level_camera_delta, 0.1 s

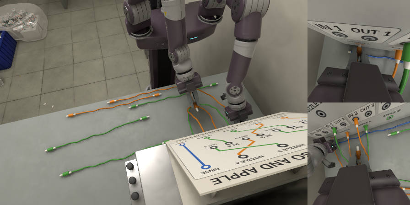R 152 605 335, 34 79 -51, -94 24 -24, 14. L 378 719 267, 35 81 -47, -93 25 -26, 14. Base. Camera 1625, -3 87 49, 100 4 0

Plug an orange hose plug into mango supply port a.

R500500500500500500486 L504499489498500500486 B500500500
